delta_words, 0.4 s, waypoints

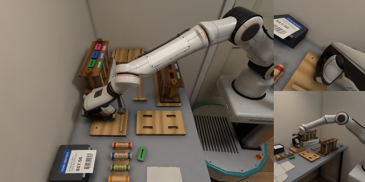R -184 602 378, -3 100 0, -100 -3 3, 12, tips 24 42 155, 25 88 157, 9 62 105, -14 57 94, -30 55 85. Base. Camera 620, -2 73 68, 100 3 0

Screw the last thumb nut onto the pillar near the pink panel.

R up 14 close 12t501510496i502490495m500500493r500500494l501501494 B499500500
